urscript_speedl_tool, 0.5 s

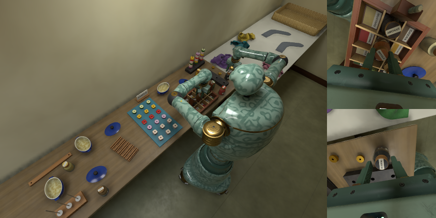R 605 1015 1129, 0 100 1, 69 0 -72, 48. L 299 999 845, 0 100 0, -80 0 60, 32. Base. Camera 1958, 2 82 58, 100 -2 0

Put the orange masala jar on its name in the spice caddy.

speedl(in_tool([0.000, 0.000, 0.000, 0.00, 0.00, 0.00]), a=5) # right
rq_move(144) # right
speedl(in_tool([0.001, -0.001, 0.014, 0.00, 0.00, 0.00]), a=5) # left
rq_move(144) # left
set_base([0.000, 0.000, 0.000])
